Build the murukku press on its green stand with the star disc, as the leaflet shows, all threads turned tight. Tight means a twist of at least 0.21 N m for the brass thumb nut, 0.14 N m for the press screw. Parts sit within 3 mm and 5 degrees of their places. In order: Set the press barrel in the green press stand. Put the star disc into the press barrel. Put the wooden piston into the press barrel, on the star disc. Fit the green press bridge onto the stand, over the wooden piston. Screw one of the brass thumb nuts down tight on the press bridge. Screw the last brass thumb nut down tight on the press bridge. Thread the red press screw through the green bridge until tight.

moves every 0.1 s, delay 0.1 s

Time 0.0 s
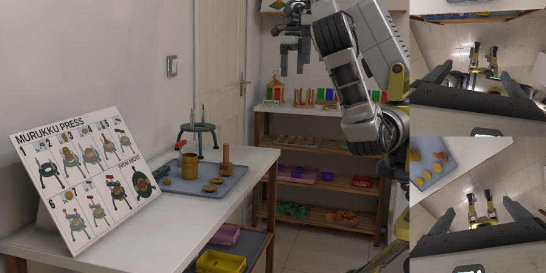C513 R576536630500600500561500579110e645502637 L580522571500600500561500579110e573502508

hold
R500498500 L500498500
R500493500e500493500 L500494500e500493500
R500487500e500486500 L500487500e500486500
R500481500e500481500 L500481500e500481500
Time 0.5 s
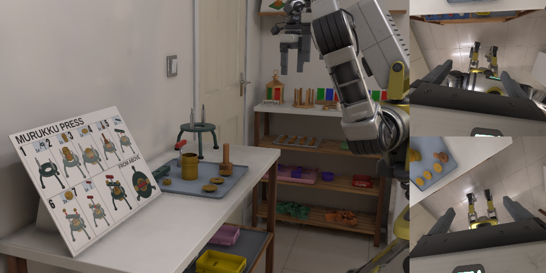C513 R576533630500600500561500579110e645499637 L580519571500600500561500579110e573499508

R500476500e499480499 L500476500e500479501
R500475500e499479499 L500475500e501478502
R500478500e499479500 L500477500e500479501
R500478500e499479500 L500478500e502478500
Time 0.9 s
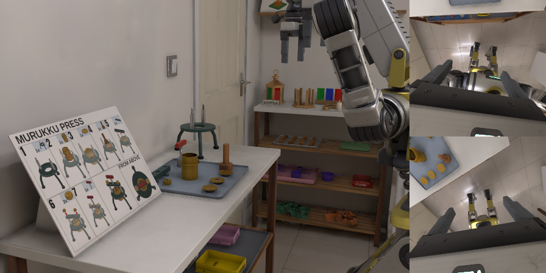C513 R576523630500600500561500579110e645490637 L580508571500600500561500579110e573489509

R500478500e500479500 L500479500e502478500
R500479500e500479500 L500479500e501479500
R500480500e500479500 L500479500e500479500
R500480500e500479500 L500480500e499479500
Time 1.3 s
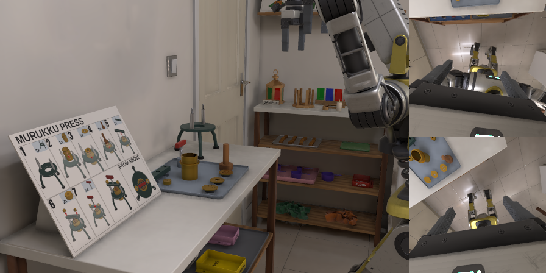C513 R576514630500600500561500579110e644481636 L580499571500600500561500579110e574480509

R500480500e500479500 L500480500e498480500
R500479500e500479500 L500480500e498480500
R500480500e500479500 L500480500e499480500
R500479500e500479500 L500480500e500479500
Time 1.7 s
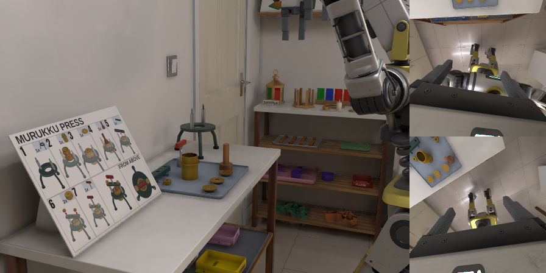C513 R576505630500600500561500579110e644472636 L580490571500600500561500579110e573471509

R500480500e500479501 L500480500e500479500
R500484500e501479501 L500483500e499480498
R500490500e502483502 L500489500e499485497
hold
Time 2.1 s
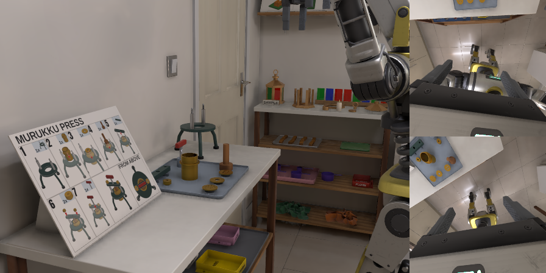C513 R576498630500600500561500579110e645464637 L580483571500600500561500579110e573463508

R500499500
hold
hold
hold
B501500496
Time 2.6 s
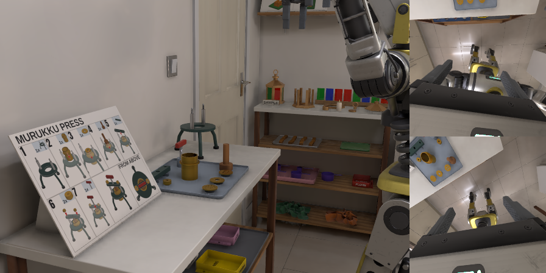C513 R576498630500600500561500579110e645463637 L580483571500600500561500579110e573463508

B504500487
B509500474
R500500502 B514500460
L499500502 B517499449
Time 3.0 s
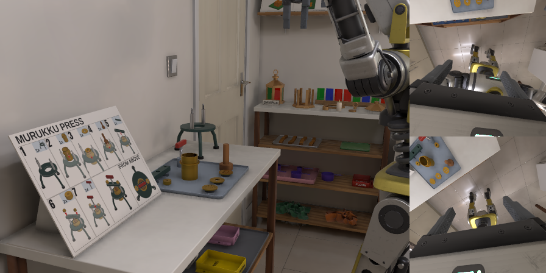C513 R579498637500600500566500575110e648463639 L578483578500600500566500575110e566463516

B520499439
R501500501 L501500501 B523498432
B524498427
B525498424
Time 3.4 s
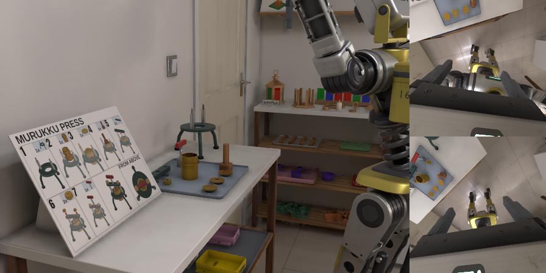C513 R588498657500600500580500560110e657463645 L576483598500600500580500560110e552463540

B525499424
B525499426
B523498431
B520498438
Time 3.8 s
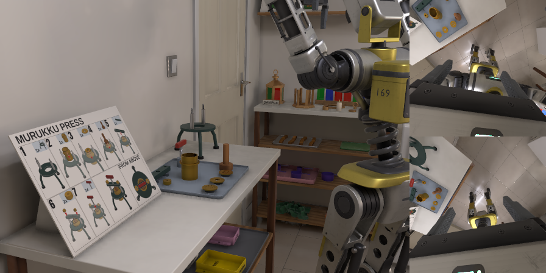C513 R603498675500600500591500541110e667463648 L578483621500600500591500541110e542463569

B517499447
B514500458
B510500470
B505500484
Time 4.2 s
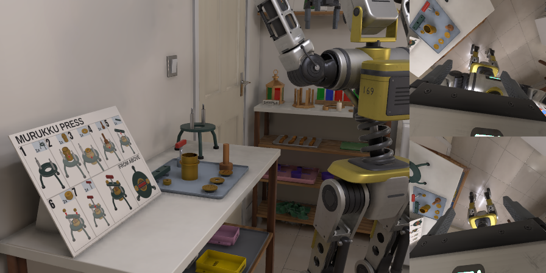C513 R614498684500600500596500529110e674463649 L582483634500600500596500529110e540463587

R499499499
hold
hold
L499500500
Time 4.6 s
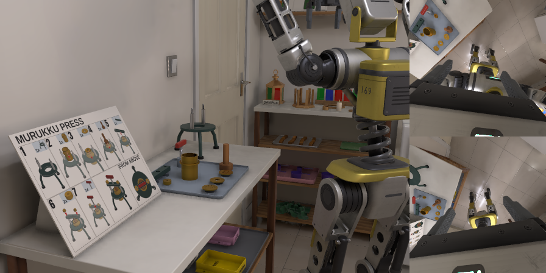C513 R615498684500600500596500528110e674463649 L583483634500600500596500528110e540463588

hold
hold
hold
L492509497500497500500e487508501
L483519495500494500500e473517502
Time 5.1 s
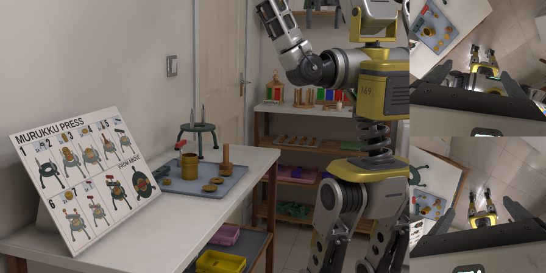C513 R615498684500600500596500528110e674463649 L582483634500600500596500528110e537464588

L474529492500493500500e462527503
L468535489500493500500e460532497
L466538488500492500500
L465539488500492500500
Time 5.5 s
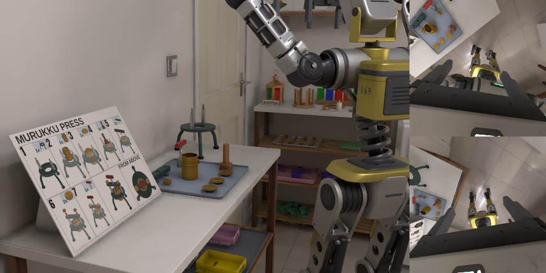C513 R615498685500600500596500528110e674464649 L570497630500600500592500538110e521477586

L465539488500493500500
L465539488500493500500
L465540488500493500500
L465540488500493500500
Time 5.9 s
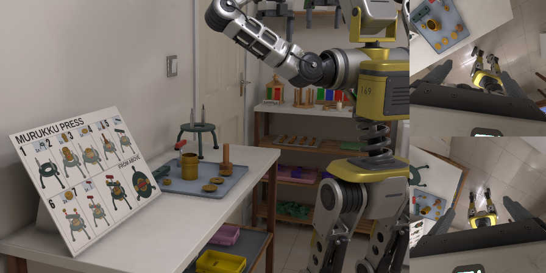C513 R615498684500600500596500528110e674464649 L555514625500600500588500548110e509494578

L464539488500492501500e486541473
L467536490499493501462e491535470
L481523494e496521482
L494508498500499500500
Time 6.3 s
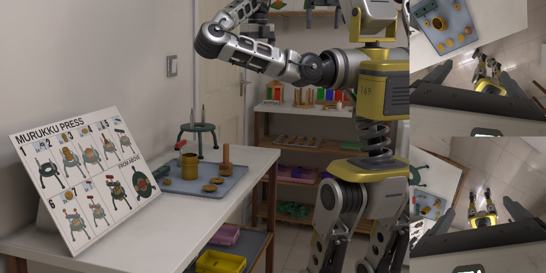C513 R615497684500600500596500528110e674463649 L541530620500600500582500557080e504509568

hold
hold
hold
hold
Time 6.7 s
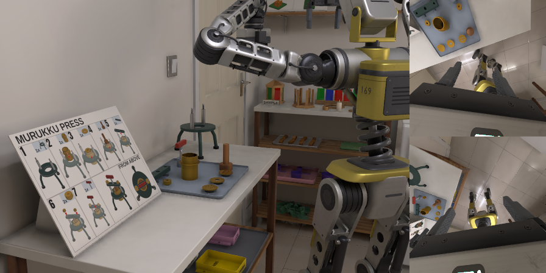C513 R615498684500600500596500528110e674463649 L541531620500600500582500557072e504510568

L500511501
L500524501
L500536500
L499543499
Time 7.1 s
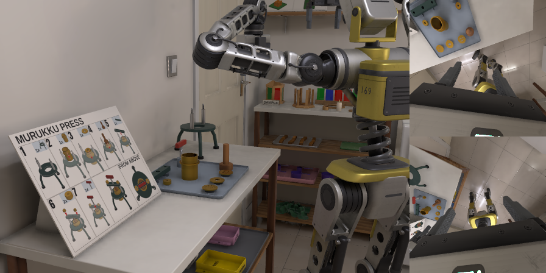C513 R615498684500600500596500528110e674463649 L541540620500600500582500557072e503516567

L495548498500499500500
L489548496500497500500e501541485
L480543493500494500500e507540475
L470537489500492500500e513536465
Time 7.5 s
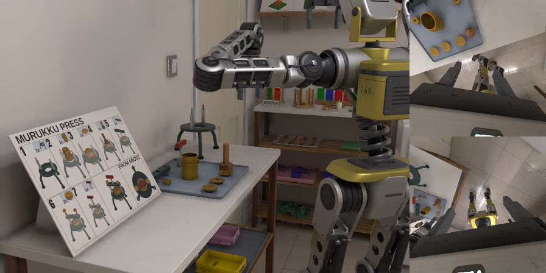C513 R615498685500600500596500528110e674463649 L536560619501600500579500561072e504533560

L463530486500490500500e517528462
L458525485500488501500e519516464
L456522485500488501500e518505467
L456521485500488501500e516495472
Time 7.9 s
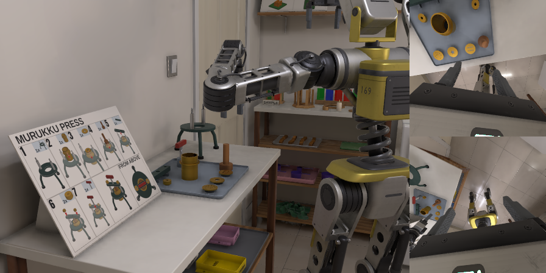C513 R615498684500600500596500528110e674463649 L519572613501600500568500573072e512541545

L456521485500488500500e514489475
L455521485500489500500e511489481
L455521485500489501500e507495490
L457521486500488501500e504500495
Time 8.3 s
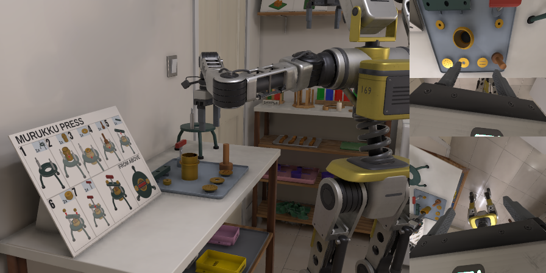C513 R615498684500600500596500528110e674463649 L500581606500600500555500584072e517537537

L463524489500490500500
L470526491501492500500
L483525496
L495520499
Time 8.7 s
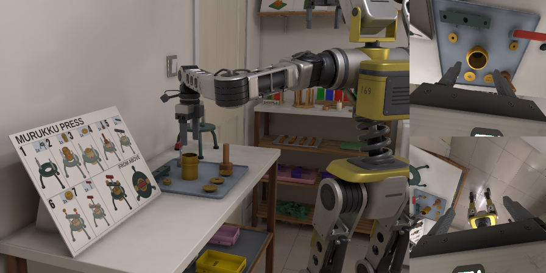C513 R615498684500600500596500528110e674463649 L487592601501600500544500590072e517537536

L500511501
hold
hold
L500500500
L501502500
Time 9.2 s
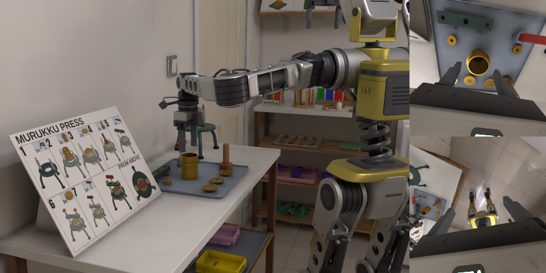C513 R615498684500600500596500528110e674463649 L487594602500600500545500589072e517537536

L502511501e500504501
L503519501
L502522501
L501519500
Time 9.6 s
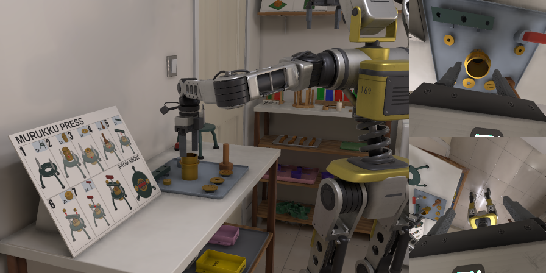C513 R615498684500600500596500528110e674463649 L488601602500600500545500590072e517537536

L500511500
hold
hold
L500500500500499500460
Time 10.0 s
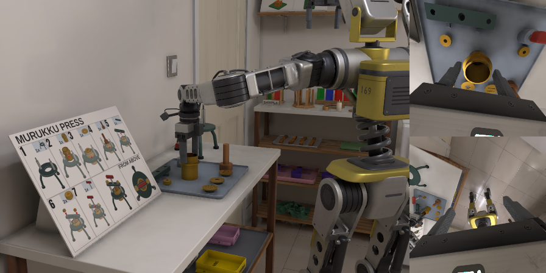C513 R615498684500600500596500528110e674463649 L488604602500600500545500589072e517537536

L500500500500499500460
L500500500500500500460
L500500500500500500490
L500500500500500500490
L500500500500500500490
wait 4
L500488502
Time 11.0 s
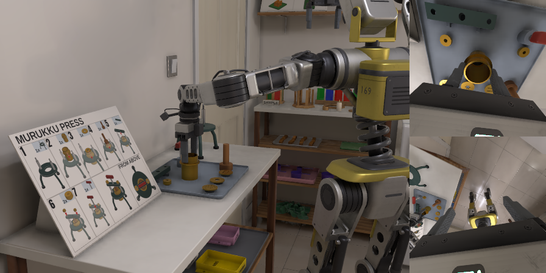C513 R615498684500600500596500528110e674463649 L488604602500600500544500590055e517537536

L501477507500499500500
L502469519500496500500e491498512
L503465531500493500500e484497523
L502465539500491500500e480494531
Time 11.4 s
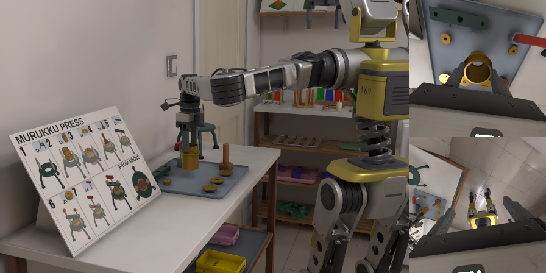C513 R615498684500600500596500528110e674463649 L489592609500600500539500592055e513536541

L503468543500491500500
L504469544500492500500
L504469544500492500500
L503469543501491500500
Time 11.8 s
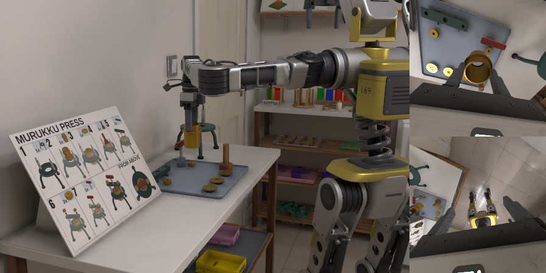C513 R615498684500600500596500528110e674463649 L490579628501600499527500596055e505530558

L503470543501491501500
L504469544500491501500
L504469544500492500500
L504469544501492500500
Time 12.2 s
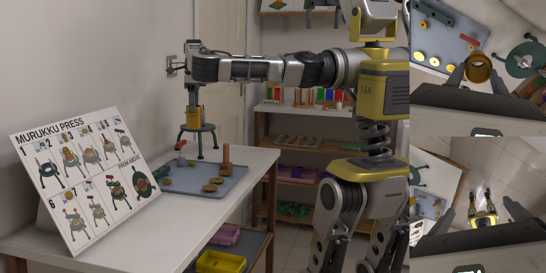C513 R615498685500600500596500528110e674463649 L491566647500600500514500599055e501523576

L504470543501492500500
L504469542500491500500e506478544
L503469543500491500500e510477545
L503470544500492501500e514479547
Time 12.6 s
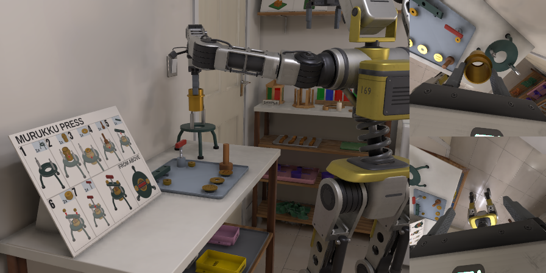C513 R615498685500600500596500528110e674463649 L493553665501600500500500600055e503514596

L504476544500492500500e518482547
L504492543501491500500
L503511539501492501500
L501532525500495501500
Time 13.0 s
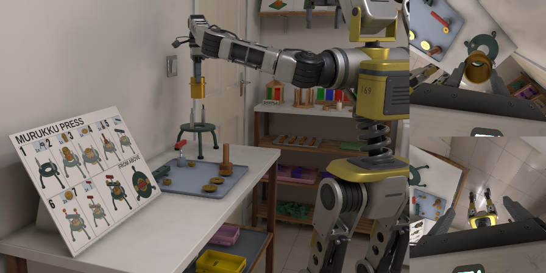C513 R615498685500600500596500528110e674463649 L495549684500600500488500599055e511510615

L499546510
L498550501
L499546499
L500535499
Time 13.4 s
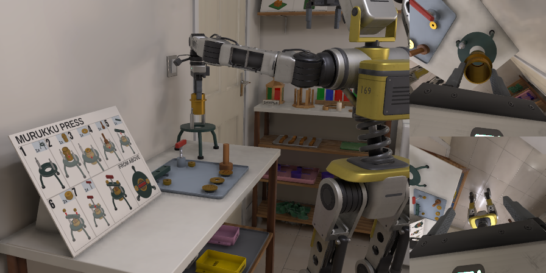C513 R614498684500600500596500528110e674463649 L494569686500600500486500599055e510518616

L500523499
L500511499
hold
hold
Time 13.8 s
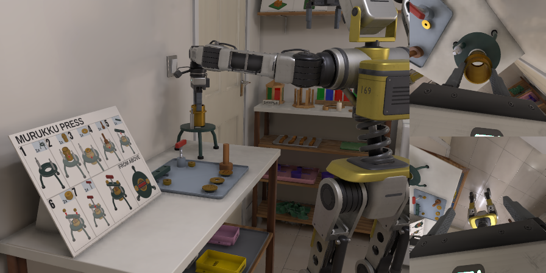C513 R615498685500600500596500528110e674463649 L494576686500600500487500599055e509521616

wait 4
L501498500
hold
hold
hold
L499500499
L498502499
L499504499
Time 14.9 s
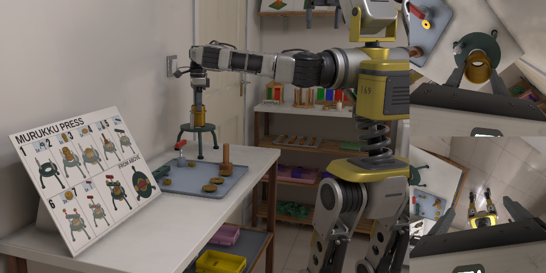C513 R615498685500600500596500528110e674463649 L494577686500600500487500599055e509521615

L500504499
L500502500
hold
hold
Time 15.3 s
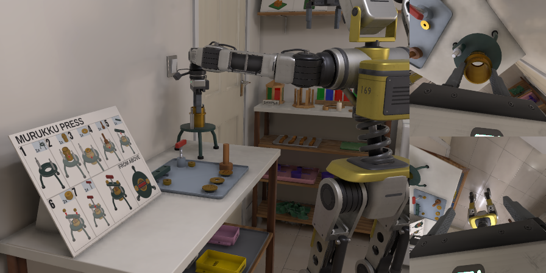C513 R615498685500600500596500528110e674463649 L494578686500600500487500599055e509522615

hold
L501507499
L500517499
L500523499
L500522500
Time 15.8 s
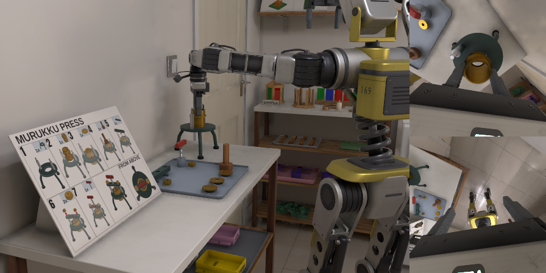C513 R615498684500600500596500528110e674463649 L494583686500600500487500599055e509524615

L500518500
L500513500
L500506500
hold
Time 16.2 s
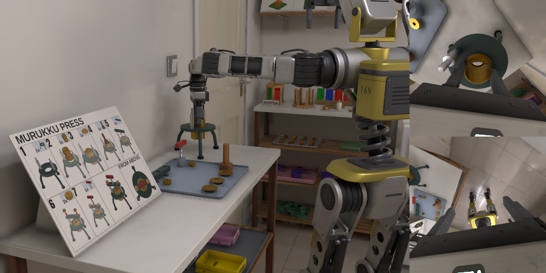C513 R615498685500600500596500528110e674463649 L494591686500600500487500599055e509527616

hold
L500500500500500500512
hold
hold
